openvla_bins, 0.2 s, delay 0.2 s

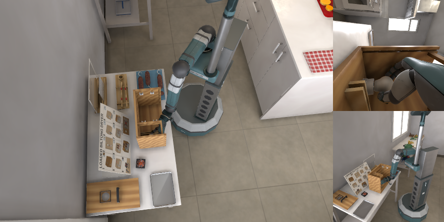R -98 175 1637, -74 59 32, 15 61 -78, 43, tips 14 18 124, 21 76 125, 4 76 125. Base. Camera 2426, 1 -40 -92

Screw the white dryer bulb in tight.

128 128 128 128 131 127 101 129 132 128 128 124 128 129 124 128 128 128 128
